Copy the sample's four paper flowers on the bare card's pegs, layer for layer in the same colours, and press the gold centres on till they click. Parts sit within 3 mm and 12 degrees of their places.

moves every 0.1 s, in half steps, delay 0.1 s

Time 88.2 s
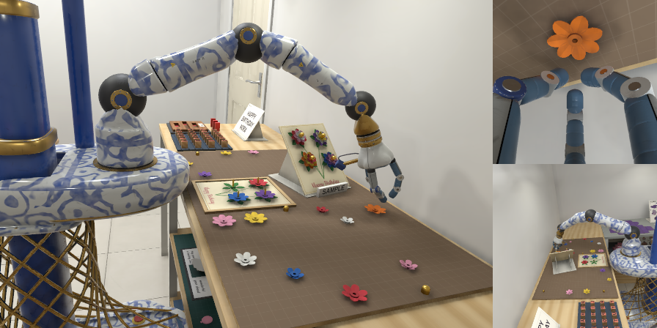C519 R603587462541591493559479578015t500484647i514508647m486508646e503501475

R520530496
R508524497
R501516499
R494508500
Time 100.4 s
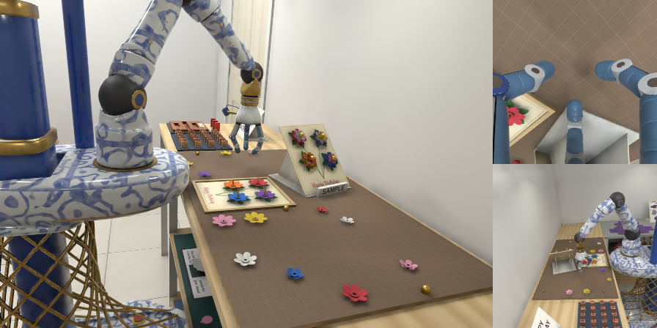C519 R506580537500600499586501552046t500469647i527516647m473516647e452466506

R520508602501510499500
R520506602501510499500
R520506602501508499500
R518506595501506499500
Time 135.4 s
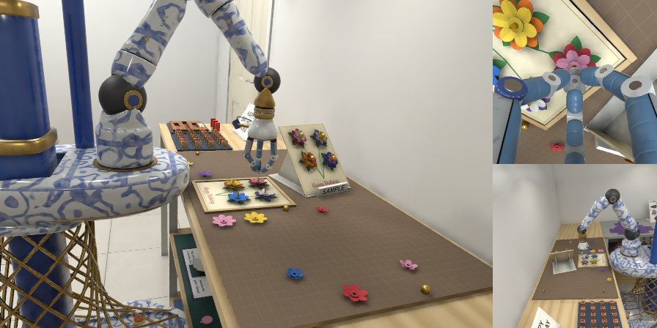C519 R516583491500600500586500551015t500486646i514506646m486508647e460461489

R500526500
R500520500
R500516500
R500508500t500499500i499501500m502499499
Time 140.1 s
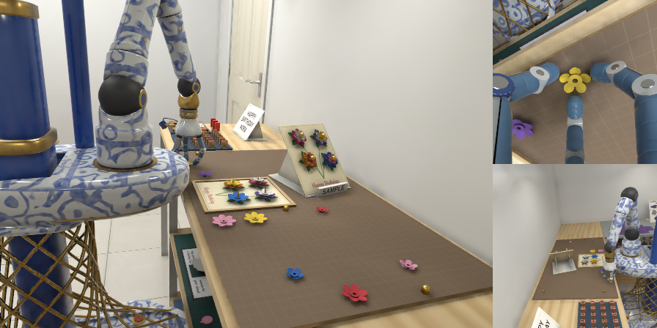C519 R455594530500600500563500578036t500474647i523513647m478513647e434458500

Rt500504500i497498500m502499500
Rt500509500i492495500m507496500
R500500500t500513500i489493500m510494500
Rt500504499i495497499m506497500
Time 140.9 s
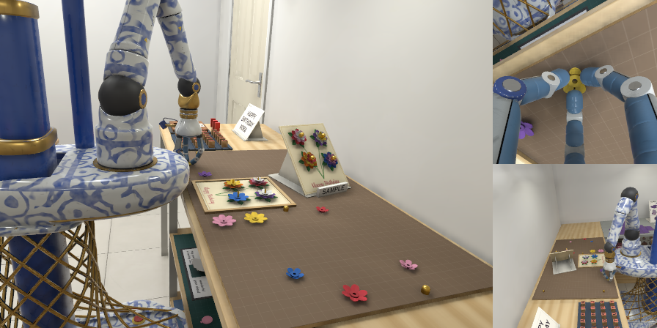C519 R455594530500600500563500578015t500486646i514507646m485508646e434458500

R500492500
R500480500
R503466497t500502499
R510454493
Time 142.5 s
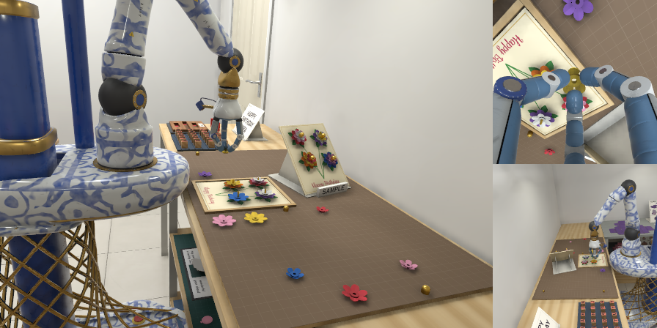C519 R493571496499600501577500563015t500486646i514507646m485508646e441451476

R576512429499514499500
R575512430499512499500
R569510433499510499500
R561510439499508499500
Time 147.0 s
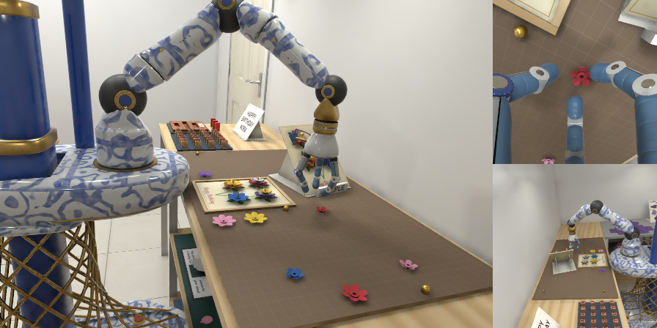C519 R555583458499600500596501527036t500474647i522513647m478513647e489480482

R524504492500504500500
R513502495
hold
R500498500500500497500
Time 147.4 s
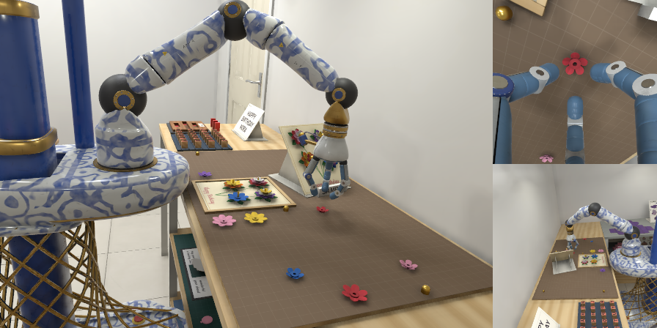C519 R558584456499600500597501525036t500474647i522513647m478513647e491483481

hold
hold
R500506500
R500514500500502500500e506510508
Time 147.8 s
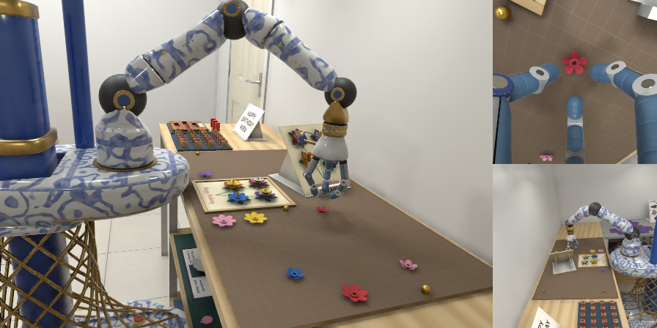C519 R559584456500600500597500525036t500474647i522513647m478513647e491483481

R500522500
R500530500500502500500
R499534499
R499532499500502500500
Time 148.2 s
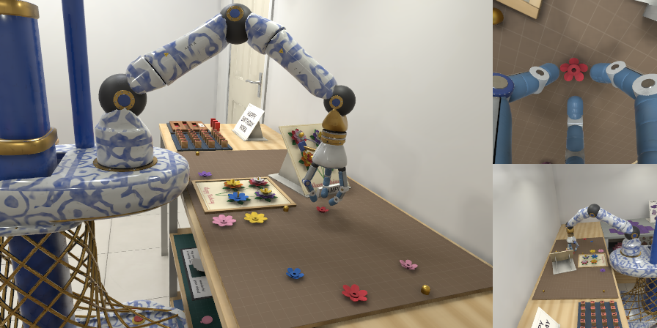C519 R558590456500600500597500524036t500474647i522513647m478513647e493486482

R500526500
R500518500
hold
hold
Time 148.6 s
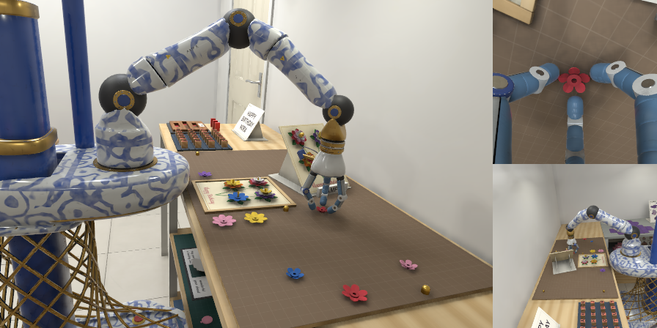C519 R558594456500600500597500523036t500474647i522513647m478513647e495488482

R500500500t500503500i498499500m502498500
Rt500508500i493496500m507496500
Rt500512500i490494500m510494500
Rt500509500
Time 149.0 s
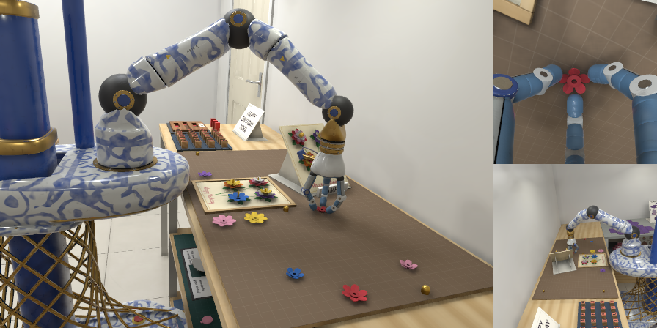C519 R558594456500600500597500523023t500481647i517510647m483510647e495488482

Rt500503499i496497498m504497498
Rt500504498i494497497m506497497
hold
hold
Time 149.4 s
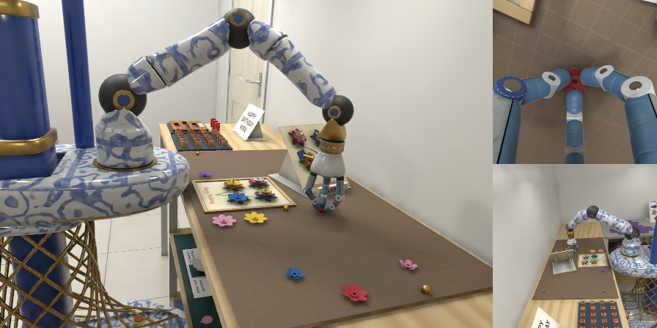C519 R558594456500600500597500523014t500486645i514506646m485508647e495488482

R500492500
R500482500
R497468500
R490456505
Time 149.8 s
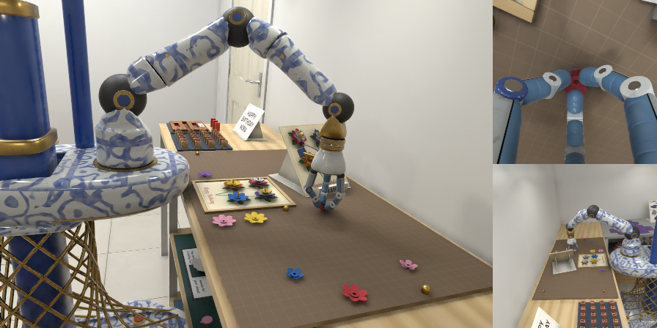C519 R558590456500600500597500523014t500487645i513506646m485509647e493486482

R475448512500496500500
R457444520500492500500
R436452528500490500500
R418462536500488503500
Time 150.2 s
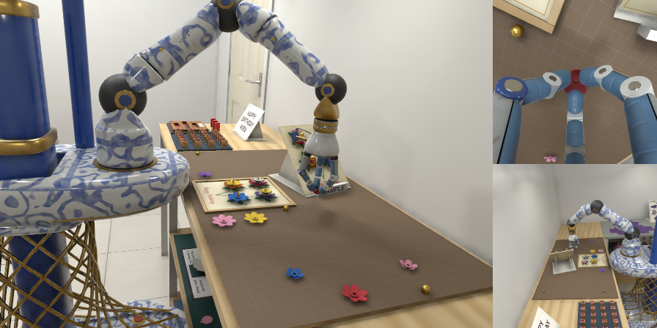C519 R552580459501600500596499526014t500487645i513506646m485509647e487478483

R408474541500486503500e427446517
R408484541500484503500
R407492542499484501500
R407496542499484501500
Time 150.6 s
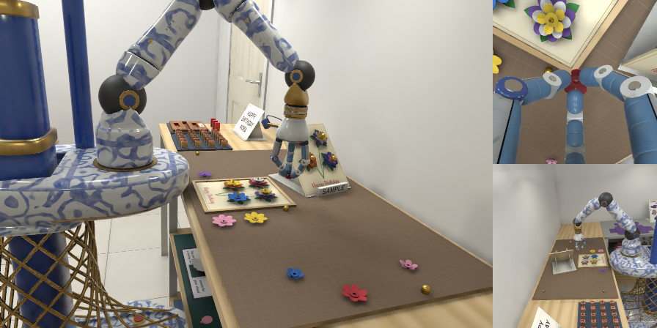C519 R530575469501600500593500538014t500487645i513506646m485509647e467463485

R407500542501484501500
R408500541500484503500
R414500538500488503500
R422500535500490503500
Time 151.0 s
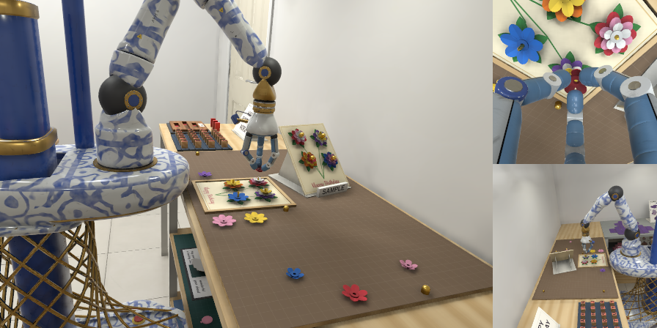C519 R511575477501600500588499548014t500487645i513506646m485509647e452455482

R437500527
R451500521500496500500
R465500517500496500500
R478498509
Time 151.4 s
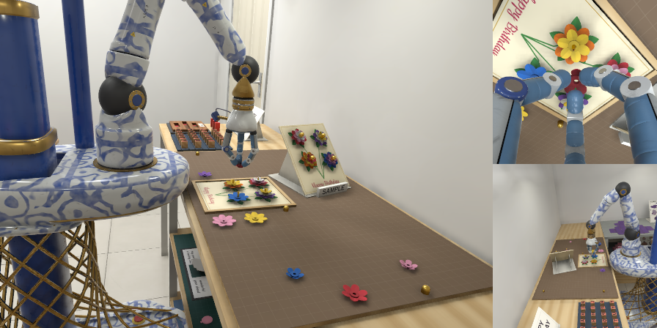C519 R499575482501600500586499551014t500487645i513506646m485509647e444452478

R490498505
hold
hold
hold
R497506500501498501500
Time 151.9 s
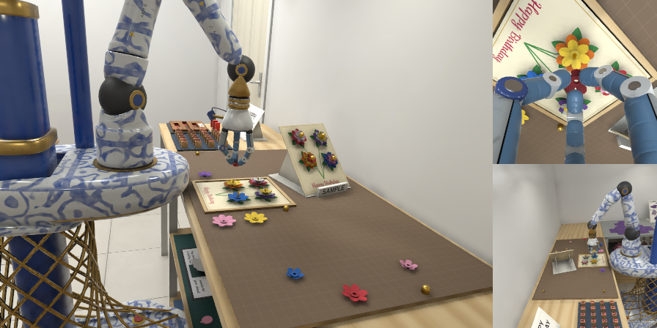C519 R498575483500600500586500551014t500487645i513506646m485509647e444452477

R496514499
R494526500500494500500
R496534502500492500500
R497534500500494500500
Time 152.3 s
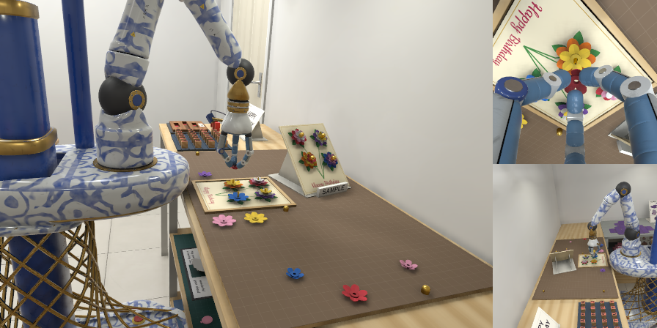C519 R497579483500600500584500554014t500487645i513506646m485509647e447453480

R499532499500496500500
R499528499
R500526500
R500520500
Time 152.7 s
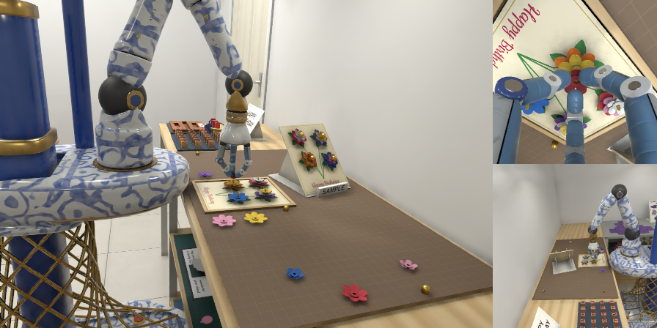C519 R497586483500600500583500556014t500487645i513506646m485509647e452456484

R500516500m505497498
Rt500498500i499501499m502498498
Rt500493501i504504500m497501499
R500500500t500490501i507506501m494504500
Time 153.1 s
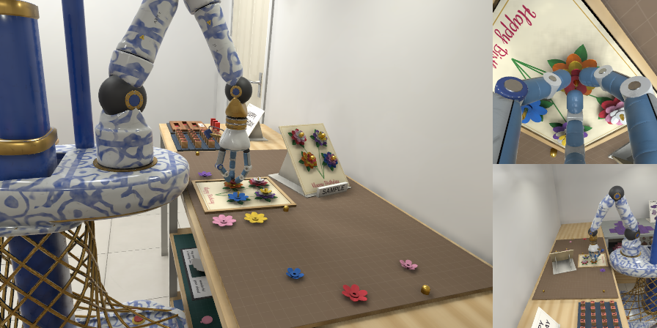C519 R497589483500600500583500556015t500486645i514506646m485508646e454457485

Rt500491501i508506501m493505501
Ri505503501m495503501
Rm498501500
hold
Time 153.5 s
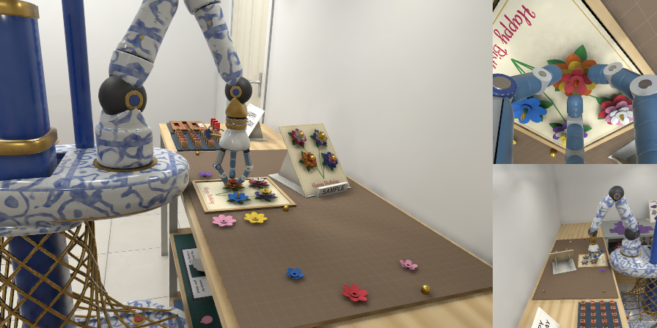C519 R497589483500600500583500556032t500476646i521512646m479512647e454457485

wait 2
R500490500e490498505
R501478499t500503500i497499500m502499500
R511468491500504500500t500502499i497498499m502499499
R525464479500510500500t500503499i495497498m505497498
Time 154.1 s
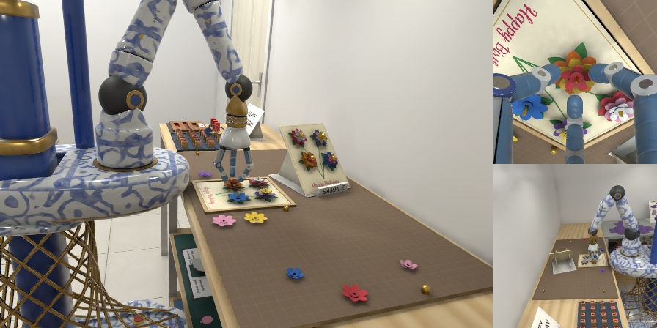C519 R497586483500600500583500556031t500477646i520512647m479512646e451456484

R541470467500520500500t500500501i500499500m501500500
R555482458500530500500t500502499i497498499m503498499
R558492455499536501500t500502499
R553498457497536500500t500501500i501501501m499501501
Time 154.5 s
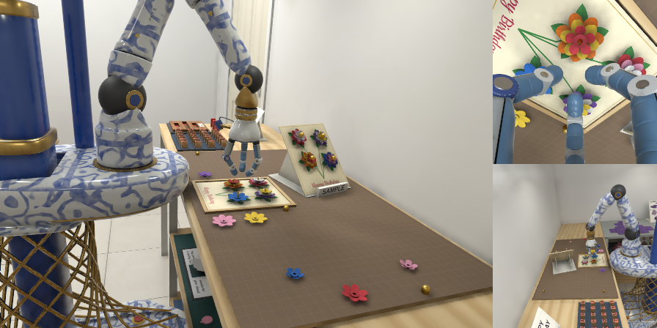C519 R507581475500600501591500541024t500479646i517509646m482510645e455457483

R546502461499538499500t500502500i498499500m501499500
R545504463499538499500
R545506463500538500500t500499500i499500500m500500501
R545506463500538500500t500499501i502501501
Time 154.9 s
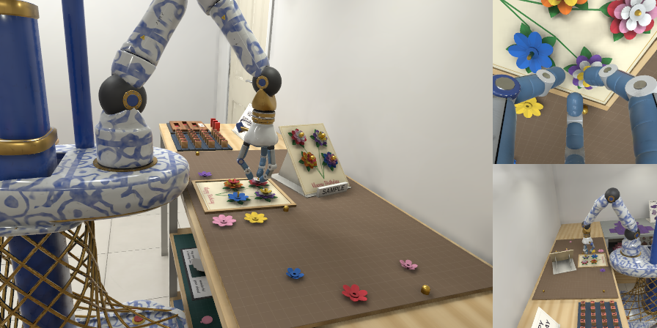C519 R517581467499600500599501514021t500481646i515509646m483509645e464462485

R548508460499536499500
R551508460500532497500i502501501
R548508463500528497500e544530502
R542508466499522499500e538530503
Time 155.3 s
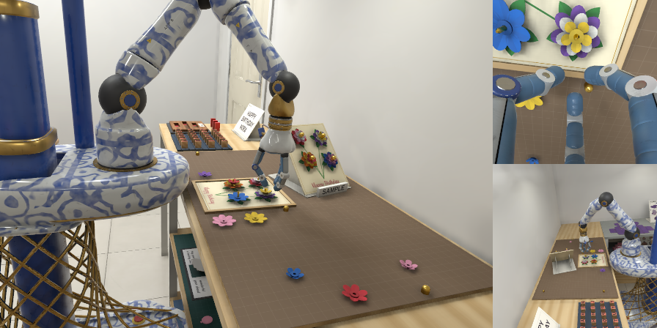C519 R528583458500600500599500488024t500480647i517510647m482510647e474468486

R531506475500514500500e528522499
R520504481500508500500
R511500491
hold
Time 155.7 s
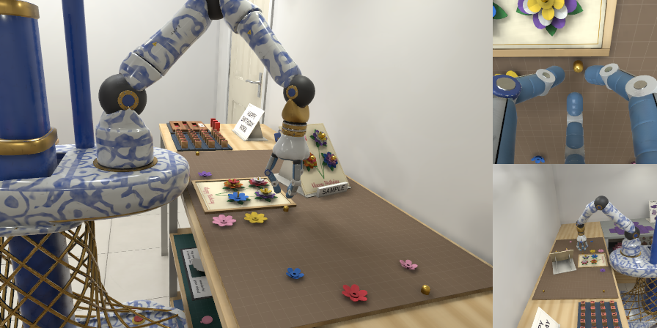C519 R534584453499600500598501479024t500480647i518510647m482510647e479472486

R500500500
hold
hold
R500506500
R503512500
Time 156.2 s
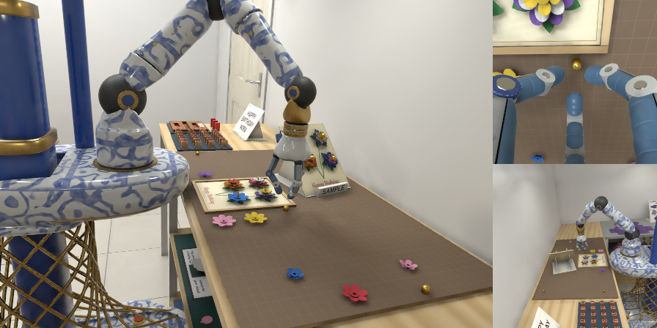C519 R534584453499600500598501479024t500480647i518510647m482510647e479472486

R503522500501502499500
R503530500
R501534499
R501532499
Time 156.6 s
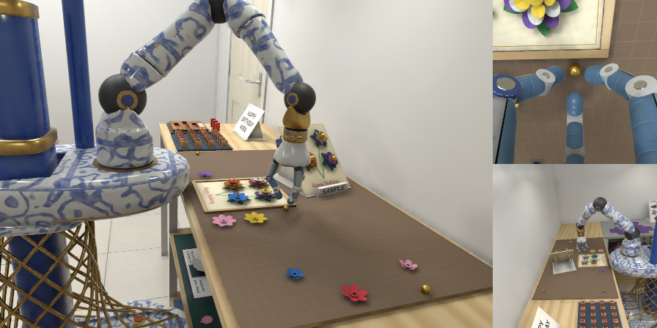C519 R535590453500600500597500478024t500480647i518510647m482510647e483475485

R500524500
R500516500
R499510501t500499500
R499504501
